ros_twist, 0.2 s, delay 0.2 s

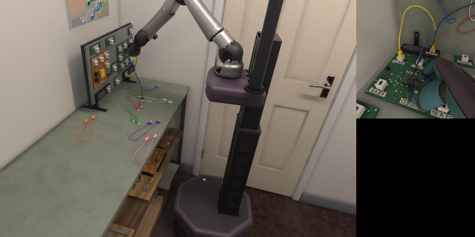R 668 -352 1135, 73 -68 -5, -8 -1 -100, 4, tips 17 33 124, 16 59 125, 7 45 62, -10 43 56, -22 42 51. Base. Camera 144 1252 1667, 10 -84 -53, -99 -15 7

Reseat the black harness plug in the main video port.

twist: {linear: {x: 0.000, y: 0.000, z: 0.000}, angular: {x: 0.00, y: 0.00, z: 0.00}}
gripper: {position: 0.000}
thumb: {thumb_x: -0.010, thumb_y: 0.001, thumb_z: -0.001}
index: {index_x: 0.000, index_y: 0.000, index_z: 0.000}
middle: {middle_x: 0.000, middle_y: 0.000, middle_z: 0.000}
ring: {ring_x: 0.000, ring_y: 0.000, ring_z: 0.000}
little: {little_x: 0.000, little_y: 0.000, little_z: 0.000}
cmd_vel: {linear: {x: 0.000, y: 0.000}, angular: {z: 0.00}}
